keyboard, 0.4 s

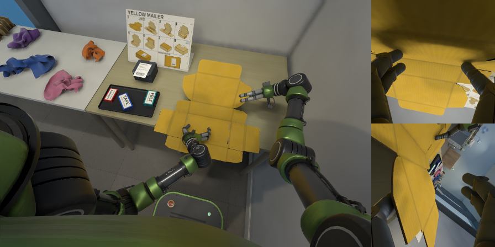R 280 664 518, -94 34 -3, -25 -75 -62, 91, tips 0 -55 146, 12 53 147, -12 53 147. L 66 786 407, 32 58 75, -94 8 34, 91, tips 0 55 145, 12 -55 147, -12 -52 147. Base. Camera 806, 0 87 49, 100 0 0

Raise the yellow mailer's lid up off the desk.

R> a15 r16 s47 q4 j9 z35 thumb 0 -21 -3 index 0 10 0 middle 0 10 0 L> x15 index 0 1 -1
